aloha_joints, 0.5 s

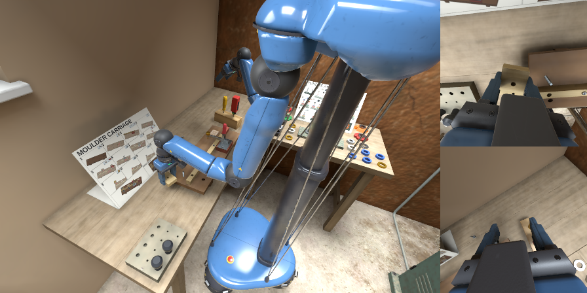R joints 35 7 134 7 -101 -7, 466 -451 345, 59 -26 -76, -41 -91 0, 66. L joints -2 0 103 0 -103 -14, 436 206 97, 0 1 -100, -28 -96 -1, 49. Torso joints 785. Base. Camera 18 721 814, 26 -73 -63, -92 -39 8
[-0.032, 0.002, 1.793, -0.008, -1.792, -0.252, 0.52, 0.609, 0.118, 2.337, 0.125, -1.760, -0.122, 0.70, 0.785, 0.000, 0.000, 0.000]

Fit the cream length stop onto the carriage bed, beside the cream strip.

[-0.281, -0.026, 1.844, -0.002, -1.822, 0.286, 0.42, 0.608, 0.118, 2.338, 0.125, -1.760, -0.122, 0.70, 0.785, 0.000, 0.000, 0.000]
